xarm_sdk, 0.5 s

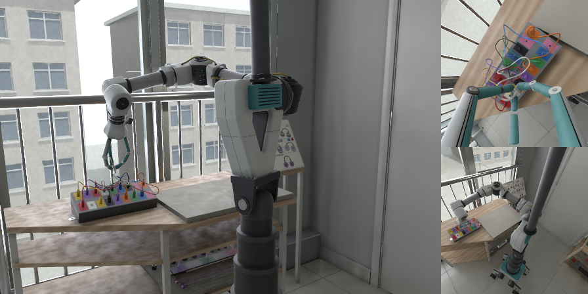R 608 105 205, 41 -12 -90, -89 16 -43, 6, tips 0 -7 198, 10 6 199, -8 4 199. Base. Camera -628 870 533, 65 -74 -18, -75 -66 -1
arm.set_servo_cartesian([607.8, 105.0, 204.7, -154.5, -2.4, -101.2])
arm.set_gripper_position(27)
arm.move_thumb(0.0, -6.5, 198.1)
arm.move_index(10.4, 6.0, 199.5)
arm.move_middle(-8.1, 4.2, 198.9)
base.move(0.0, 0.0, 0.0)

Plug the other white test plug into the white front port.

arm.set_servo_cartesian([640.7, 169.8, 151.9, -148.1, 13.2, -98.4])
arm.set_gripper_position(0)
arm.move_thumb(0.0, 0.2, 196.1)
arm.move_index(-2.6, -1.3, 194.4)
arm.move_middle(2.9, -1.9, 194.7)
base.move(0.1, 0.0, 0.0)
